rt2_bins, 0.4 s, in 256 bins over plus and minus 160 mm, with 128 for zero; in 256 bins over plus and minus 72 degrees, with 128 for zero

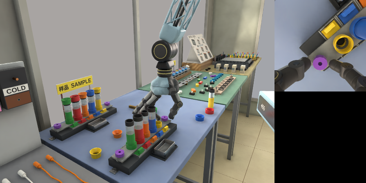R 522 -121 64, 0 -1 -100, 92 39 0, 35, tips 0 -31 176, 30 124 157, 0 28 178, -30 125 157. Base. Camera 428 648 426, 25 -92 -31, -97 -25 -4

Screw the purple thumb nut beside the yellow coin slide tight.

0 128 128 127 129 128 126 208 128 132 128 128 128 128 128 124 128 128 128 128 128 128 128
